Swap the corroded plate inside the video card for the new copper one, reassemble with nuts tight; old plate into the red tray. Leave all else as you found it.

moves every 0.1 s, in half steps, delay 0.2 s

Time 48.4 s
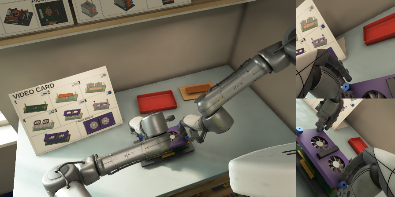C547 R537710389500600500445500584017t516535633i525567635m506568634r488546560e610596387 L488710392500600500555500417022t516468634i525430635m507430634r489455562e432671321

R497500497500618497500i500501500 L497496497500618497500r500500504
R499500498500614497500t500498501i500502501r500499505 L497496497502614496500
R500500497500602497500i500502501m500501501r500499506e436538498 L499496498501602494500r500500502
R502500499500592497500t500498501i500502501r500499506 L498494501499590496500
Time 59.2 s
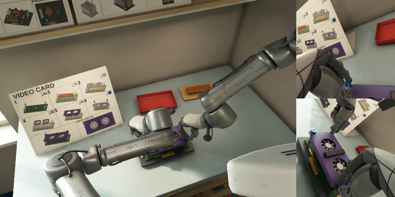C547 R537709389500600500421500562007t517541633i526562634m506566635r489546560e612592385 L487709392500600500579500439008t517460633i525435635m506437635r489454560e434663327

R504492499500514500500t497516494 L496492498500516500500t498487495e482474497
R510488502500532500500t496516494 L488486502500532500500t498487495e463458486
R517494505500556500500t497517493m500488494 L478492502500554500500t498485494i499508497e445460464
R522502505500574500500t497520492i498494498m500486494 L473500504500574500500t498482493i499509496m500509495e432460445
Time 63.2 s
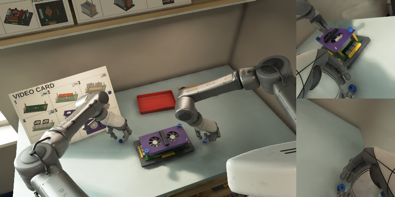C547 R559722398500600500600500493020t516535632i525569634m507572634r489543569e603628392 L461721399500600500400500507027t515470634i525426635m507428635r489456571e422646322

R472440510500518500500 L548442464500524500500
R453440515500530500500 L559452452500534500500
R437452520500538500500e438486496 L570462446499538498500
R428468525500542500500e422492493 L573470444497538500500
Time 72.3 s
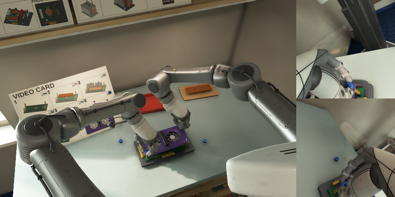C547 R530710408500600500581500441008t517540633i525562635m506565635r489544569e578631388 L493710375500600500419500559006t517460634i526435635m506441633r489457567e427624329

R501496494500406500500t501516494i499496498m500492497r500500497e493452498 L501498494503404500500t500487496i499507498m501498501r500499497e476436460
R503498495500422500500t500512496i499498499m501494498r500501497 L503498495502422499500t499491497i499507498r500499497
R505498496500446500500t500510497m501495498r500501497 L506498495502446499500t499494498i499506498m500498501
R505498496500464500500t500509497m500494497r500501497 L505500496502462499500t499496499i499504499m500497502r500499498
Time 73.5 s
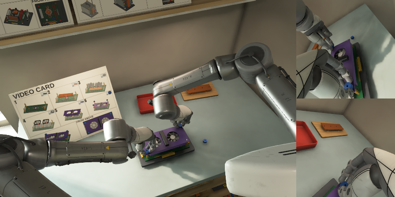C547 R530710407501600500576500565007t517539634i525561634m507565635r489547560e581612388 L493710374500600499423499436010t516462634i525436635m506437635r489455562e411621310

R507498499500384500500t500515495 L506500501503382500500t499487496i499507498m500507497r500499499e535594536
R508498501498384501500t500514495 L506500501503382500500t499486496m500508497
R507498502498384501500t500511496m500494498e587472496 L506498501501382502500t499490497i499505499m500505498e575554583
R507498502500386503500t500504499i500499500m500498500 L506498501500384503500t500496499i500501500m500501500r500501500e586538590
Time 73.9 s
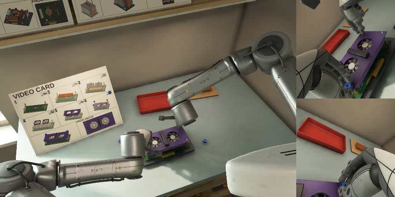C547 R530710406501600500506500600007t517539634i525561634m507565635r489547560e594604389 L493710374501600499493499400008t517461634i526436635m507437635r489454562e412644309

R507498502500392503500t500499500i500501500m500501500 L506498501498392504500t500500499i500499500m500499500r500501501e585508588
R505498503500430503500 L504498499499430506500t500500499i500498500m500499500e559486563
R504496505500476503500i500501500m500501500 L503498500499474506500t500501500i500498500m500499500
Rt500500499i500501500m500501500 Lt500501500i500498500m500499500e507486512
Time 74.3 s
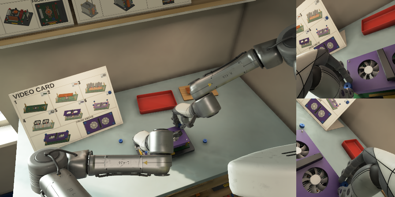C547 R530710406501600500428501570009t517538634i525561634m507566635r489547560e607596387 L493710374502600500571498430010t516462634i526436635m507436635r489455562e427652326

R501498502500506500500t500498500i500503500m500503500 L502496499500506500500t500503500i500497500m500497500e498472507
R500498500500544500500t500497500i499504500m500504500 L502496499500542500500t499504500i500496500m500495500e474434493
R500498497500588500500t500497500m500502500e494548515 L500498497500586500500i500498500m500495499e444424463
R497496497501612502500i500502500m500501500r500499501 L499498496500610500500r500500501
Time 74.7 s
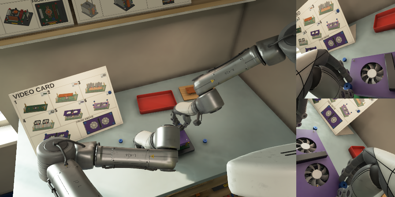C547 R531710407501600500422501562014t516535634i526564635m507567635r489547560e607594386 L493710374501600500578500437014t516464634i526433635m507434635r489455562e430648330

R495498497503618500500t500498500i500501500r500498504e422536509 L495496494499618498500t500501500i500499500m500499500r500501504e423450418
R495498497502618499500i501502500r500498505 L495496494500620497500t500502500r500501506e433442418
R496500498500618497500m500501500r500499506 L496498495500618497500r500501506e451434437
R499500498500620497500t500499500i500502500r500499506 L497498497500620497500i500499500r500501504
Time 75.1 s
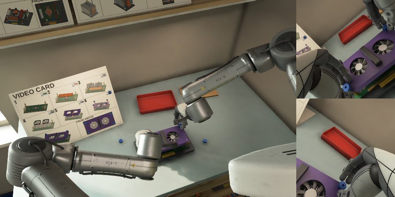C547 R531710407499600499486501599020t516533634i525567635m507570635r489546562e601603389 L494710374499600499514499401021t516467634i526431635m507429635r489455564e417634319

R500500500500618497500i500502501r500499505 L502498499499620496500r500501503e519388510
R502500499500610497500 L503496500501610494500
R503500500500602500500r500500502 L503494503501598494500
R502500499500590500500r500500501 L499490508500586497500e647368602
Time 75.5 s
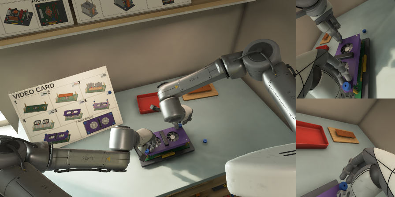C547 R530710407500600500568500573023t515531634i525570635m507570635r489544569e584612389 L493711373498600499430498428023t515469634i526430635m507429635r489457570e414616313

R503500497500572500500t500499501 L496488508501572502500e599444569
R500498497500560500500 L496498495497562503500e557494544
R499498498500556500500 L495502494496558501500e540516537
R500498500500562500500t500502500i500497500m500499501 L497500497497562500500t500499500i500501500m500501500e531528534
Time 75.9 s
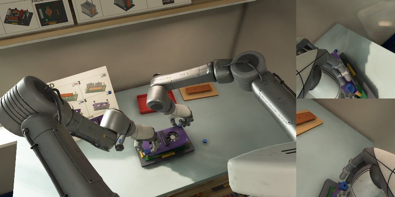C547 R530710407500600500599500514023t515531634i526571636m507570635r489544571e578621388 L493709375501600502401501486023t515469634i526430635m507430635r489457571e436591329

R503502500500584500500t501506500i500494500m500496501 L504500499498586501500t501496500i500504500m500504500e527550540
R506502501500594500500m500495500 L503502500498596501500e523568541
R506502501500560500500t500503500i500498500m500497500 L498502501497560503500i500504500m500504500
R503500497500520500500t500506498i499497499m500497498r500500499 L500500500497520503500t500497500i500504500m500503500
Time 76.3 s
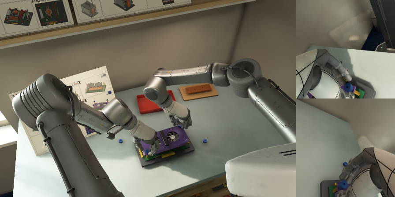C547 R530710407500600500592500462020t516533635i526568636m507569636r489544571e577629388 L493710374501600501408501538021t516468634i526431635m507431635r489457571e442596336

Rt501515494i499493497m500493496r500500497
Rt502523490i498489495m499489494r500500497 Lt500498499i499501499m500501499
Rt502523490i498488495m499488494r500500497 Lt501490496i499504498m500505497r500499498
Rt502521491i498490496r500500497 Lt502482493i498508497m499509496r501500497
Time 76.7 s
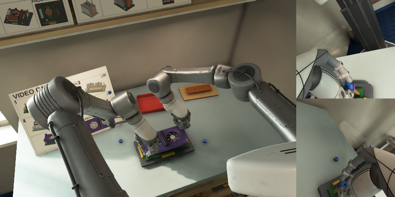C547 R530710407501600500579500438010t517539633i525564635m507566635r489544570e579633388 L493710374500600500421500561012t516464634i526435635m507435635r489457571e444601339

R500496497t501520492m500488495r500500497 L502500499t501481493i498510497m499509496r501500497
Rt501521492i498490497m500487495r500500497 Lt501482493m499509496r500500497
Rt501521492r500501497 Lt501482494i498510497r500500497
Rt501522491m499486494r500501497 Lt501480492i498510496m500509496r500500497
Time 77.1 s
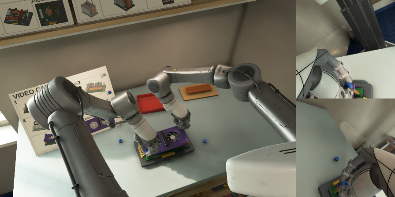C547 R530710408501600500579500438007t517541632i525562634m506566634r489544566e579633388 L492710375500600500421500561008t517461632i525436634m506437634r490457568e444601339

Rt501521491i498489496r500501497 Lt501480492i498511496r500499497
Rt501518493i499491497m500487495r500501498 Lt501478491i498512495m500510496r500499497e496512501
R499496496498468501500t500516494i499492497m501488495 L500500497500470500500t501478491r500499497
R499498496498420501500t500515495i499493498m500489496r500502499 L500500497500422500500t501478491r500499497
